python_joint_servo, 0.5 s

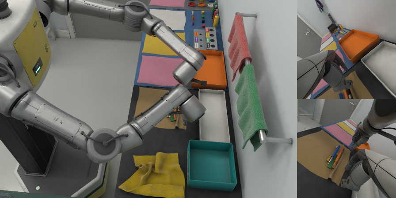R joints 59 29 -53 73 87 -64 -43, 713 -46 55, 1 0 -100, 8 100 0, 19, tips 15 26 134, 17 75 135, 7 47 81, -11 43 72. L joints 76 21 -76 49 -126 101 -54, 717 127 58, 0 0 -100, -11 -99 0, 19, tips 15 -26 134, 16 -75 135, 7 -47 80, -11 -43 71. Torso joints 704. Base. Camera 608 -766 1036, -5 64 -77, 100 7 0
right.servo_j([1.030, 0.504, -0.923, 1.273, 1.512, -1.117, -0.753])
right.gripper.move(0.019)
right.move_thumb(0.015, 0.026, 0.134)
right.move_index(0.017, 0.075, 0.135)
right.move_middle(0.007, 0.047, 0.081)
right.move_ring(-0.011, 0.043, 0.072)
left.servo_j([1.327, 0.366, -1.319, 0.858, -2.206, 1.761, -0.944])
left.gripper.move(0.019)
left.move_thumb(0.015, -0.026, 0.134)
left.move_index(0.016, -0.075, 0.135)
left.move_middle(0.007, -0.047, 0.080)
left.move_ring(-0.011, -0.043, 0.071)
torso.move(0.704)
base.move(0.000, 0.000, 0.000)

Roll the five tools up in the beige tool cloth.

right.servo_j([1.025, 0.460, -0.929, 1.190, 1.523, -1.117, -0.844])
right.move_thumb(0.014, 0.026, 0.134)
right.move_middle(0.006, 0.047, 0.080)
right.move_ring(-0.011, 0.044, 0.071)
left.servo_j([1.306, 0.300, -1.319, 0.717, -2.219, 1.726, -0.929])
left.move_thumb(0.015, -0.026, 0.135)
left.move_index(0.016, -0.076, 0.135)
left.move_ring(-0.011, -0.044, 0.072)
